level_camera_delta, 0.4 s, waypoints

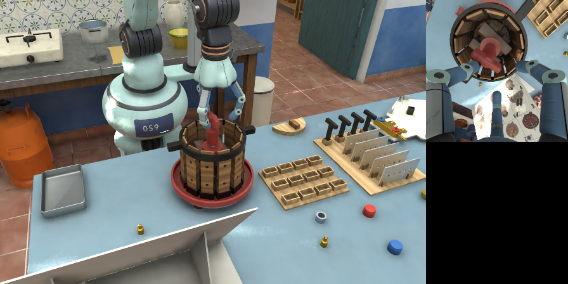R 8 433 702, 1 100 -1, 53 -1 -85, 66, tips 0 -41 146, 36 21 146, -36 20 146. Base. Camera 687, 0 59 81, 100 -1 0

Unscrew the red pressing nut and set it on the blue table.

R493499526501500500501t500499500i500500499m499500499
